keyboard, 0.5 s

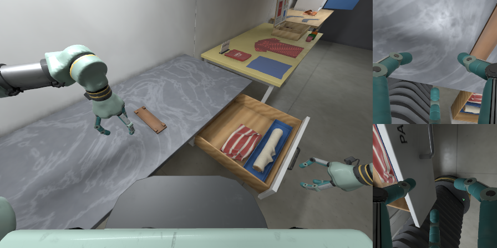R 503 562 181, -29 92 26, 14 31 -94, 72, tips 0 -44 147, 38 22 147, -38 22 147. L -252 398 320, 0 100 0, -2 0 100, 84, tips 0 50 146, 43 -25 147, -43 -25 147. Base. Head 0 50. Camera 1399, 0 77 64, 100 0 0

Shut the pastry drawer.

R> a20 f59 i1 e13 j12
